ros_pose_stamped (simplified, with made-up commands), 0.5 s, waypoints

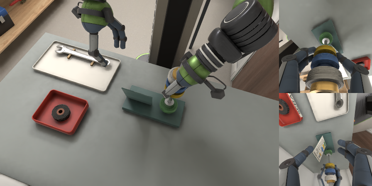R 536 -271 185, 12 27 -96, -91 42 0, 63, tips 0 -41 146, 12 40 146, -12 39 146. L 616 -81 148, -19 -18 -97, 69 -73 0, 49, tips 0 33 146, 12 -32 146, -12 -33 146. Base. Camera 922 -186 596, -53 1 -85, -7 100 5
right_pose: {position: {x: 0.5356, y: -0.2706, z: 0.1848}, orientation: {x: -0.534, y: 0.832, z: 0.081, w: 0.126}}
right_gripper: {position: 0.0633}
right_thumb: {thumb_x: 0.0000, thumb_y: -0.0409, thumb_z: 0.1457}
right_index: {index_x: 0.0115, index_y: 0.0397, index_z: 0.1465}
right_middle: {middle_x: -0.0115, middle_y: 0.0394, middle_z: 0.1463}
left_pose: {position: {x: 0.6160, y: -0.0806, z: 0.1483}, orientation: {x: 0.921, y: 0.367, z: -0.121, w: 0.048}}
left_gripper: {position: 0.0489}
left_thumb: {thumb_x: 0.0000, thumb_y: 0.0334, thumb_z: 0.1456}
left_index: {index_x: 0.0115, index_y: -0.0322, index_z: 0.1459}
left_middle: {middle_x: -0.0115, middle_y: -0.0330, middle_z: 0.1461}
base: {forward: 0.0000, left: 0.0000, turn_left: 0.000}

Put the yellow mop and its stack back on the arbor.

right_pose: {position: {x: 0.5357, y: -0.2705, z: 0.1848}, orientation: {x: -0.534, y: 0.832, z: 0.081, w: 0.126}}
right_gripper: {position: 0.0637}
right_thumb: {thumb_x: 0.0000, thumb_y: -0.0408, thumb_z: 0.1458}
right_index: {index_x: 0.0115, index_y: 0.0400, index_z: 0.1465}
right_middle: {middle_x: -0.0115, middle_y: 0.0388, middle_z: 0.1463}
left_pose: {position: {x: 0.6159, y: -0.0803, z: 0.1092}, orientation: {x: 0.921, y: 0.368, z: -0.121, w: 0.048}}
left_gripper: {position: 0.0342}
left_thumb: {thumb_x: 0.0000, thumb_y: 0.0118, thumb_z: 0.1399}
left_index: {index_x: 0.0115, index_y: -0.0153, index_z: 0.1419}
left_middle: {middle_x: -0.0115, middle_y: -0.0151, middle_z: 0.1421}
base: {forward: 0.0001, left: 0.0000, turn_left: 0.001}
